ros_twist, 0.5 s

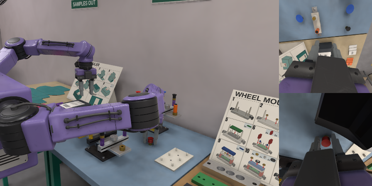R 581 -215 20, 0 0 -100, 55 -84 0, 36. L 492 146 172, 0 -1 -100, -96 27 0, 38. Base. Camera -80 -779 477, 69 67 -27, 70 -71 4

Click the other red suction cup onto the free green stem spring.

right_twist: {linear: {x: -0.003, y: 0.003, z: 0.011}, angular: {x: 0.00, y: 0.00, z: 0.00}}
right_gripper: {position: 0.000}
left_twist: {linear: {x: 0.000, y: 0.000, z: 0.000}, angular: {x: 0.00, y: 0.00, z: 0.00}}
left_gripper: {position: 0.038}
cmd_vel: {linear: {x: 0.000, y: 0.000}, angular: {z: 0.000}}
